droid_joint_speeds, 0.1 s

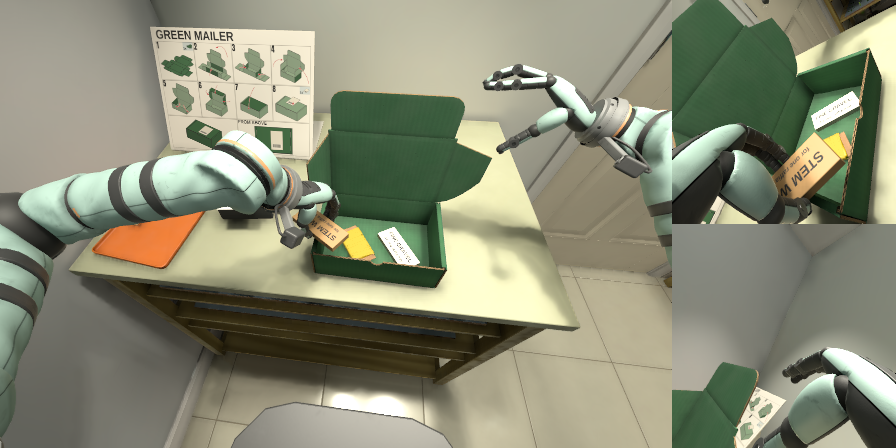R joints 45 48 -7 87 145 -64 -22, 572 -183 1088, 10 86 -49, 46 40 79, 81, tips 12 -11 103, 18 86 105, 3 89 105. L joints 66 55 -51 128 82 -91 74, 449 81 941, 0 1 -100, -81 59 0, 37, tips 12 -15 104, 18 -65 105, 3 -65 105. Torso joints 213. Base. Head 7 43. Camera 159 10 1328, 60 9 -79, 12 -99 -2

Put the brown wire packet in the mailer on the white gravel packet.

[0.00, 0.00, 0.00, 0.00, 0.00, 0.00, 0.00, 0.00, 0.000, 0.000, 0.000, 0.000, 0.000, 0.000, 0.000, 0.000, 0.000, 0.27, -0.64, -0.10, -0.72, 0.26, 0.33, -1.21, 0.72, 0.000, 0.000, 0.000, 0.000, 0.000, 0.000, 0.000, 0.000, 0.000, 0.000, 0.000, 0.000, 0.00, 0.00, 0.00]
